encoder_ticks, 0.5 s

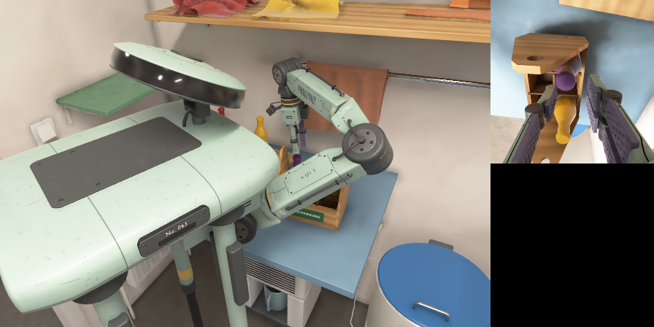R joints 46 119 -62 116 123 -105 140, 564 112 219, 7 -12 -99, 87 49 0, 37. Torso joints 618. Base. Camera -157 -571 817, 49 67 -56, 78 -63 -6
2575,3401,1342,3371,3450,853,3642,37,618,0,0,2048

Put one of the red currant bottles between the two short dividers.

2392,3431,1288,3242,3390,828,3448,46,619,0,0,2048
